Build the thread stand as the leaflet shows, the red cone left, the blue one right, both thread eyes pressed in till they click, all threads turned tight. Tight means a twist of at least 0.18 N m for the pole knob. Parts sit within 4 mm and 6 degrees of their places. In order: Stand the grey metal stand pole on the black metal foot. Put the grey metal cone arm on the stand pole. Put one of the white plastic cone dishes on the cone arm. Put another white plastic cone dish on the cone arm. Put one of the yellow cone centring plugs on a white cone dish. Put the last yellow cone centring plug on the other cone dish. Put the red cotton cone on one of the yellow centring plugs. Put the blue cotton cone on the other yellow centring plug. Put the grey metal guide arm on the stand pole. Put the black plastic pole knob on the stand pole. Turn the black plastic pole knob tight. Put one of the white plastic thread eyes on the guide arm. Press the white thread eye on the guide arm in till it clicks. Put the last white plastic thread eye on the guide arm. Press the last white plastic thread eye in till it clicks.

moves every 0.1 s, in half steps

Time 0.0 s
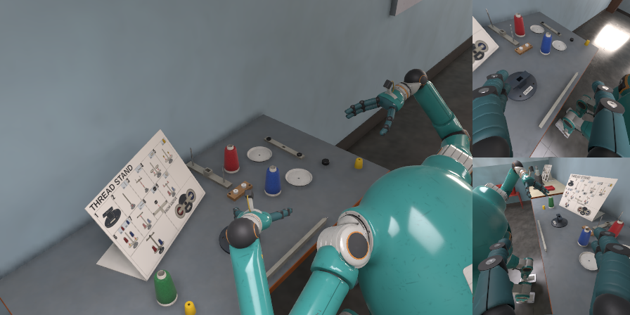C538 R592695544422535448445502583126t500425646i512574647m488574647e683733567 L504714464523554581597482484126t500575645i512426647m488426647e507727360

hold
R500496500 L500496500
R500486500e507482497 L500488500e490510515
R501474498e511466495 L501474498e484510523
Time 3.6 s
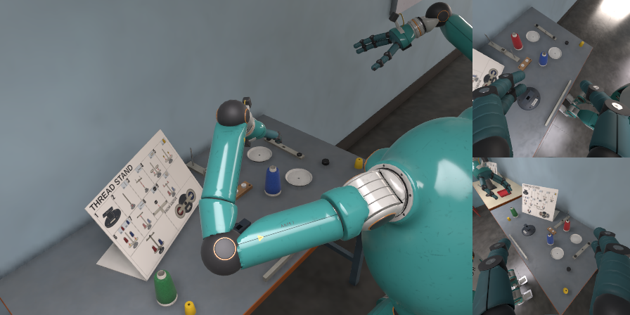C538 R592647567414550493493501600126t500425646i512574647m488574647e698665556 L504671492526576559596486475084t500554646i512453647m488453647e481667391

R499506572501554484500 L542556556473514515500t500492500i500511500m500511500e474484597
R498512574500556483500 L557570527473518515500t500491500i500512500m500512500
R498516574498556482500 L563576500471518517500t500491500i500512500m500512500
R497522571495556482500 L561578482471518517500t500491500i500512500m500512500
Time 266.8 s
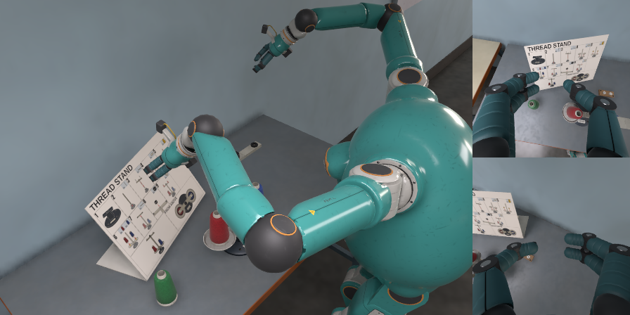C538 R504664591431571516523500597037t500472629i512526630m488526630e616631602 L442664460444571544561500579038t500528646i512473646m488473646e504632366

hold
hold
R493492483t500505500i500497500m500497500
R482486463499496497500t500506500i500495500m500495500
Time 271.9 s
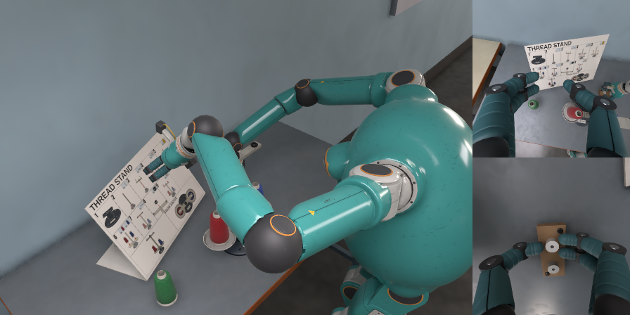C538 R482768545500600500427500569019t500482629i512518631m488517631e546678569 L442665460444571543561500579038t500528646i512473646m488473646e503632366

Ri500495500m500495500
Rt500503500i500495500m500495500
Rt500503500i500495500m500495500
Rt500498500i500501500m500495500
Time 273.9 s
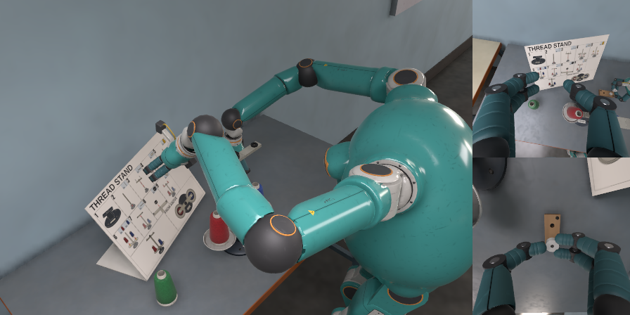C538 R483742544499600500423499563010t500485629i512513631m488511630e547663575 L442664460444571544561500579038t500528646i512473646m488473646e504632366

R503392492499484497500i500497498e506440512
R505392489498482499500t500503498i500496498m500498499e506440509
R509392484500482500500t500503499
R511394481501482498500t500502499
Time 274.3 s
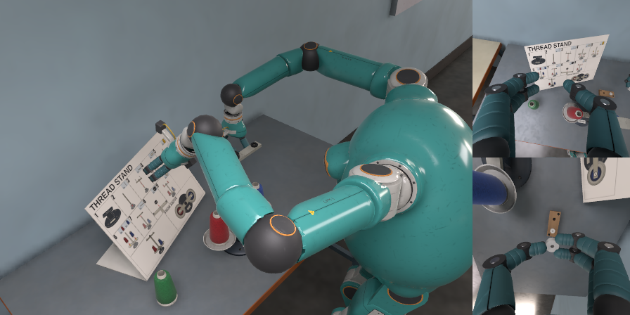C538 R484719541500600500415499552010t500485629i512513631m488511630e549650577 L442664460444571544561500579038t500528646i512473646m488473646e504632366

R512396476499482497500
R515398471498482499500
R517400468500484500500e506444492
R520402460500484500500e504446488
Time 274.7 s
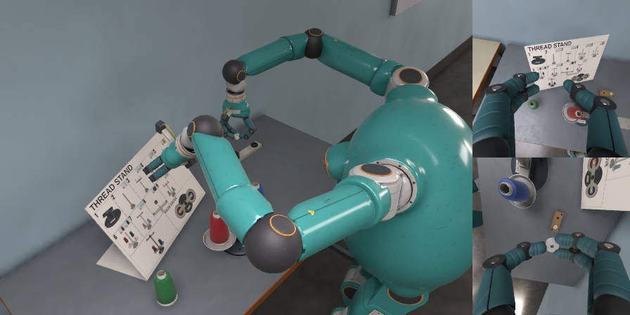C538 R488696535499600500409499541010t500485629i512513631m488511630e550639577 L442664460444571544561500579038t500528646i512473646m488473646e503632366

R524406451500482500500e501450484
R531416441499482497500e499454480
R537424433499482497500
R541444424500484500500
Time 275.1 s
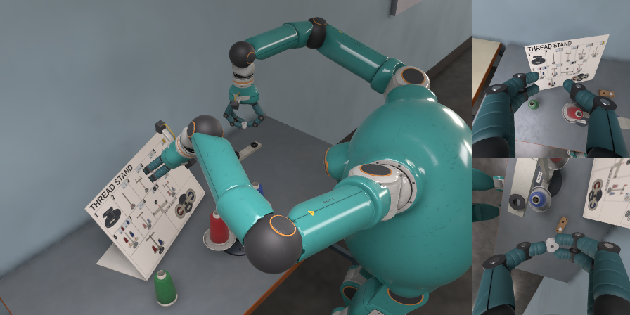C538 R495679522500600501404500528010t500485629i512513631m488511630e550628573 L442664460444571543561500579038t500528646i512473646m488473646e503632366

R542466422500486500500
R534492441
R522510462498496499500
R510512482
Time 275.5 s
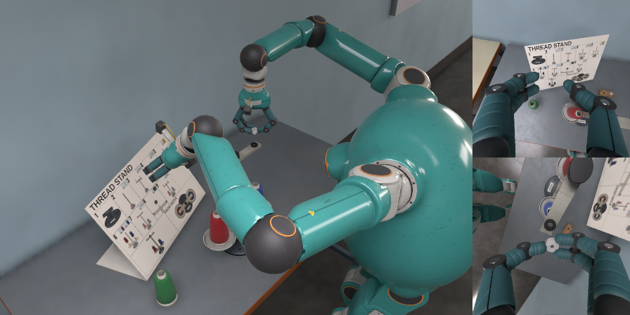C538 R502678511500600501403500523010t500485629i512513631m488511630e549626569 L442664460444571543561500579038t500528646i512473646m488473646e503632366

R502506494
hold
hold
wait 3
R498506489501500506500
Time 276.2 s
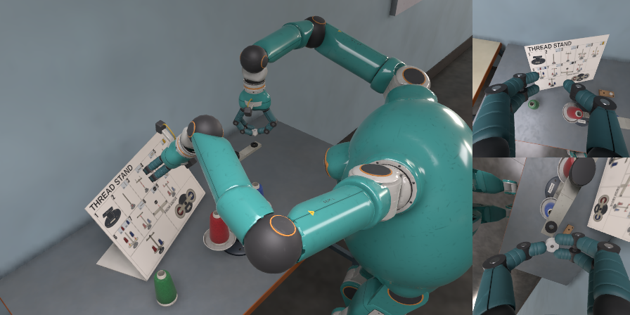C538 R501678511500600500403500523010t500485629i512513631m488511630e548626569 L442664460444571543561500579038t500528646i512473646m488473646e503632366

R494512477502500511500
R496518481500500510500
R498522492
R500520500m500499500
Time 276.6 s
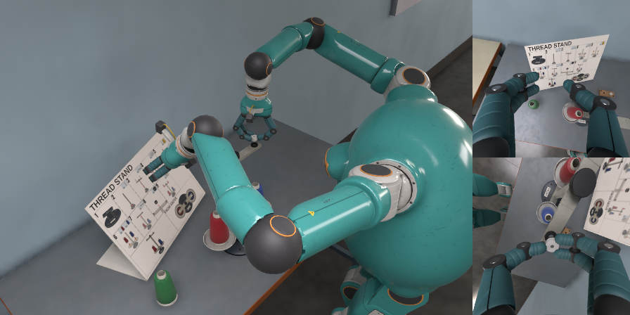C538 R501682507494600501403494523010t500485629i512513631m488511630e548627568 L442664460444571543561500579038t500528646i512473646m488473646e503632366

R500512500
R500506500
R500506500
R500508500e501496498
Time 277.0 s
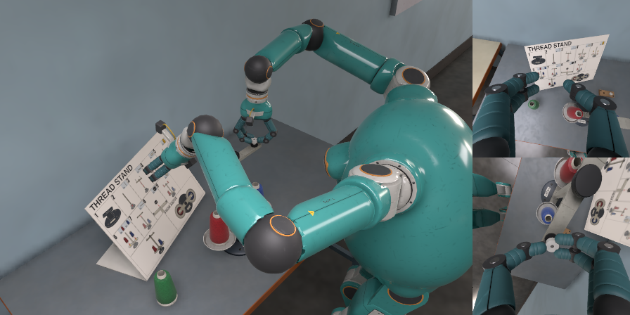C538 R501684507494600501403494523010t500485629i512513631m488511631e547628568 L442664460444571543561500579038t500528646i512473646m488473646e503632366

R500508500
R500506500
R500506500
hold
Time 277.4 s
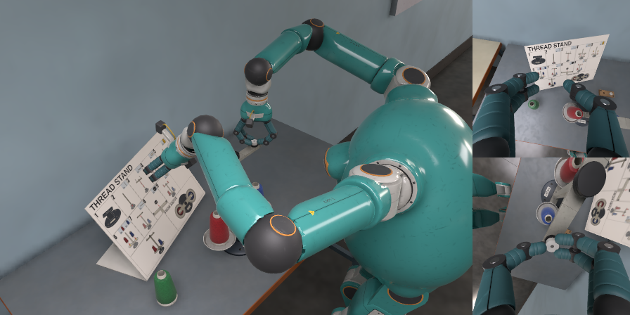C538 R501685507494600500403494523010t500485629i512513631m488511631e547628568 L442664460444571543561500579038t500528646i512473646m488473646e503632366

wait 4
Rt500501500i500498499m500499500
Rt500499500i500499500m500499500
Rt500498500i500502500m500502500
Rt500497500i500503500m500503500
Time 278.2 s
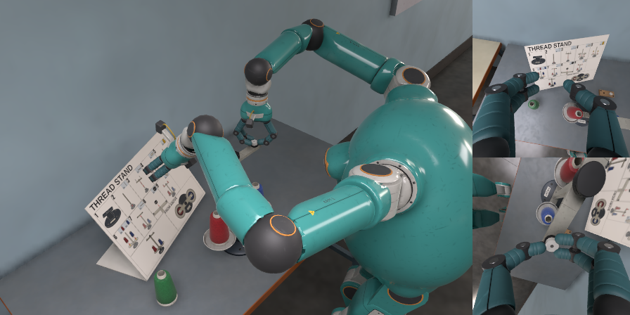C538 R501685507494600500403494523011t500484629i512513631m488511631e547628568 L442664460444571543561500579038t500528646i512473646m488473646e503632366

Rt500497500i500504500m500504500
Rt500498500
Rt500500499m500504500
Rt500501500
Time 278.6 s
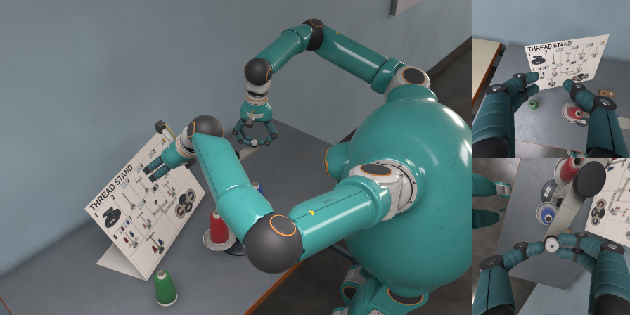C538 R501685507494600500403494523018t500481629i512517631m488516631e547628568 L442664460444571543561500579038t500528646i512473646m488473646e503632366

R500496500
R500484500
R498482499501500496500
R496490499500500490500
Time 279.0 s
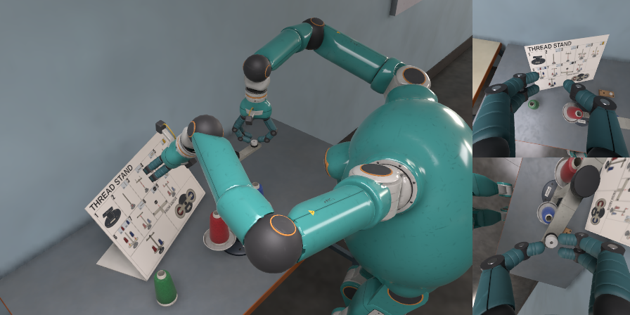C538 R501683507496600501403496523018t500482629i512517631m488517631e547627567 L442664460444571543561500579038t500528646i512473646m488473646e504632366

R494498498498500489500
hold
hold
hold
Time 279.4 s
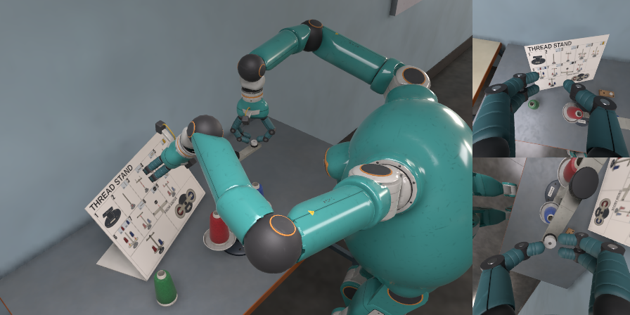C538 R500682507500600500403500523018t500482629i512517631m488517631e546628566 L442664460444571543561500579038t500528646i512473646m488473646e503632366

Rt500505500i500494499m500495499
hold
Rt500505500m500495500
Rt500503500i500495500m500495500
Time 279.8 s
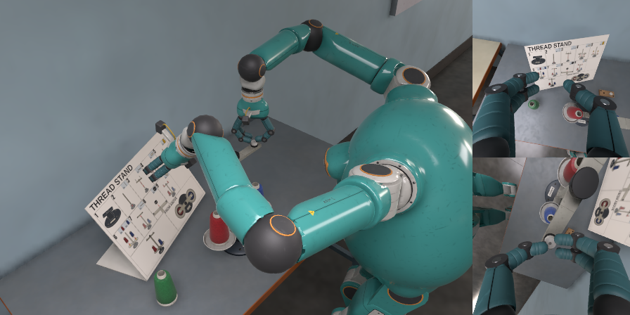C538 R500683507500600500403500523008t500487629i512512630m488512630e546628566 L442664460444571543561500579038t500528646i512473646m488473646e503632366

Rt500503500i500495500m500495500
Rt500503500m500495500
Rt500504500i500495500m500495500
Rt500504500i500496500m500495500
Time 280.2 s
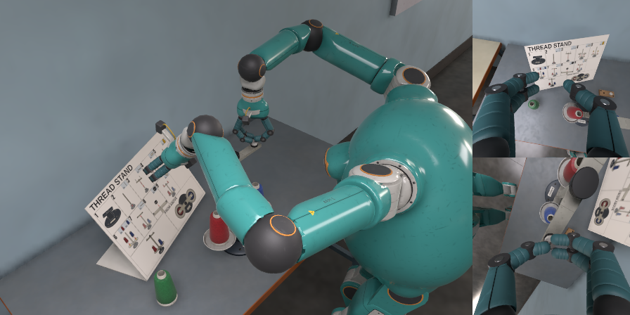C538 R500683507500600500403500523000t500491630i512507630m488507631e546628566 L442664460444571543561500579038t500528646i512473646m488473646e503632366

Rt500504500
Rt500501499m500499499
R500502500t500506496i500494497m500495497
R500508500t500512492i500490494m500490494
R500510500t500515489i500487492m500487492
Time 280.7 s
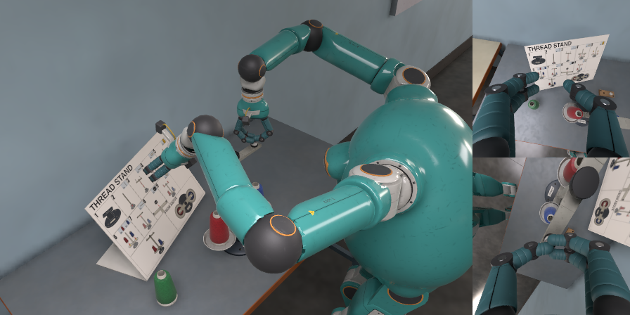C538 R500683507500600500403500523000t500495628i512502629m488503629e546628566 L442664460444571543561500579038t500528646i512473646m488473646e504632366

R501510503t500511493i500491495m500491495
R504508505t500506496i500494497m500494497
R505510506t500507496
R505512506i500494497
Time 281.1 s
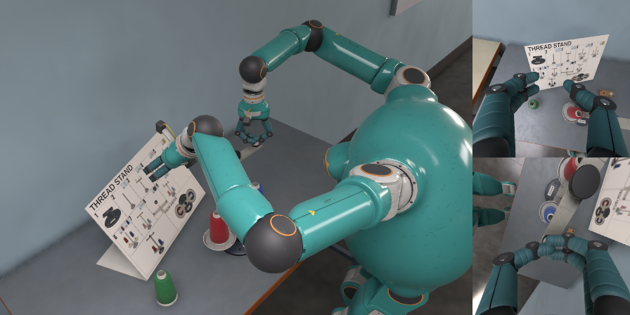C538 R501684508500600500403500523000t500497627i512501628m488501628e547628567 L442664460444571543561500579038t500528646i512473646m488473646e503632366

R507514505t500508495m500494497
R505516503
R502520501
R502522501t500509494i500493496m500493496
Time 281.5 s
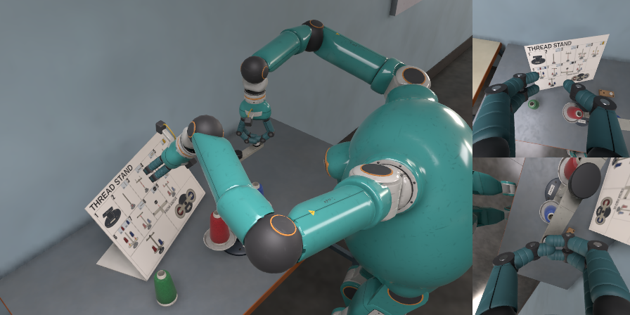C538 R501685508499600500403499523000t500497626i512500627m488500628e547629568 L442664460444571543561500579038t500528646i512473646m488473646e503632366

R502526501t500511493i500492496m500492496
R499528502t500512492i500491495m500491495
hold
R502526501
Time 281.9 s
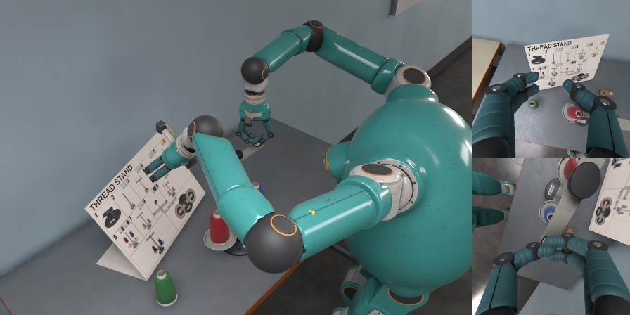C538 R501685508499600499403499523000t500498624i512499625m488500625e547629568 L442665460444571543561500579038t500528646i512473646m488473646e503632366

R502526501t500511494i500492497
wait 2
R502512501
R502500501
R498492499
R498486496
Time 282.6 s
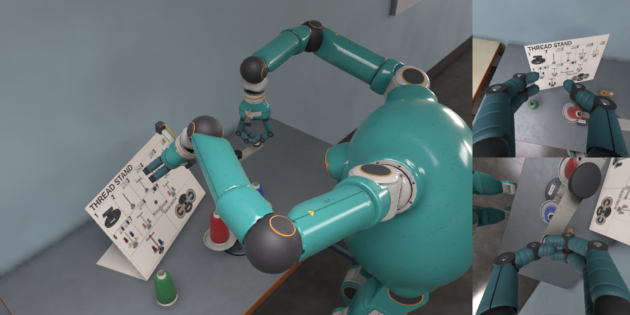C538 R501685508500600500403500523000t500499626i512500628m488501628e547629568 L441665460444571543561500579038t500528646i512473646m488473646e503632366

R498486496t500504497i500497498m500497498
Rt500491502i500509501m500509501
Rt500483504i500513502m500513502
Rt500483504i500513502m500513502
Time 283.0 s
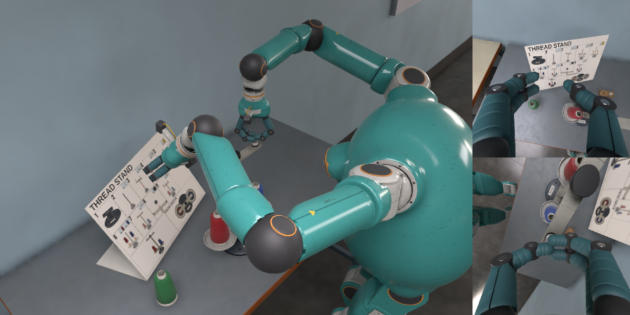C538 R501683508500600500403500523000t500492628i512506629m488506629e547628567 L442664460444571544561500579038t500528646i512473646m488473646e504632366

Rt500488502i500513502m500513502
Ri500508501m500508501
hold
hold
